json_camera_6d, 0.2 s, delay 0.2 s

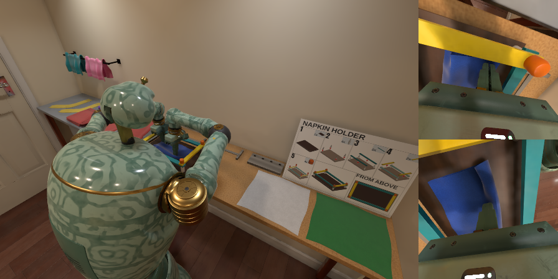R -184 71 1028, -7 88 47, -51 37 -78, 0. L -277 -1 1143, 4 78 62, 47 -56 68, 2. Base. Camera 687, 0 -82 -57
{"right": {"position": [-0.184, 0.071, 1.028], "rotation": [0.858, 0.294, -0.422, -0.509, 0.373, -0.775], "gripper": 0.000}, "left": {"position": [-0.277, -0.001, 1.143], "rotation": [-0.879, -0.265, 0.396, 0.475, -0.563, 0.676], "gripper": 0.002}, "base": [0.000, 0.000, 0.000]}

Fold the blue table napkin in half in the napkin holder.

{"right": {"position": [-0.186, 0.076, 1.023], "rotation": [0.858, 0.295, -0.421, -0.510, 0.386, -0.769], "gripper": 0.000}, "left": {"position": [-0.278, 0.000, 1.143], "rotation": [-0.879, -0.268, 0.394, 0.475, -0.552, 0.685], "gripper": 0.005}, "base": [0.000, 0.000, 0.000]}
